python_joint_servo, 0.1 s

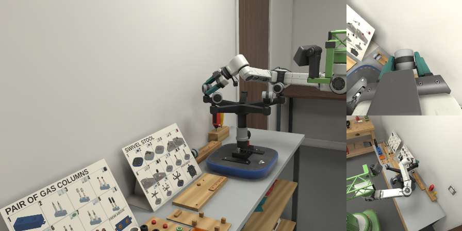R joints 24 88 -78 106 43 -79 24, 979 224 420, 77 21 -60, 58 -61 53, 55. Torso joints 403. Base. Camera 180 1740 729, 55 -80 -25, -83 -55 -6
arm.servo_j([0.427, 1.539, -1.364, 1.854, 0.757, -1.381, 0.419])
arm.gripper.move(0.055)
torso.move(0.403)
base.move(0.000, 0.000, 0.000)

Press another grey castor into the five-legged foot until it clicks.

arm.servo_j([0.429, 1.531, -1.369, 1.855, 0.741, -1.375, 0.426])
arm.gripper.move(0.079)
